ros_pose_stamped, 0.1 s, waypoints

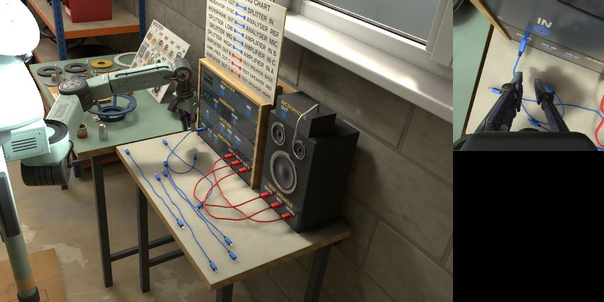R 794 255 104, 20 7 -98, 33 -95 0, 21. Base. Camera 69 -1115 954, 47 71 -52, 86 -51 7
pose: {position: {x: 0.7944, y: 0.2553, z: 0.1037}, orientation: {x: -0.980, y: -0.164, z: -0.107, w: 0.018}}
gripper: {position: 0.0210}
base: {forward: 0.0000, left: 0.0000, turn_left: 0.000}

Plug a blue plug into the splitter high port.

pose: {position: {x: 0.7836, y: 0.2276, z: 0.0935}, orientation: {x: -0.955, y: -0.279, z: -0.100, w: 0.028}}
base: {forward: 0.0000, left: -0.0001, turn_left: 0.000}
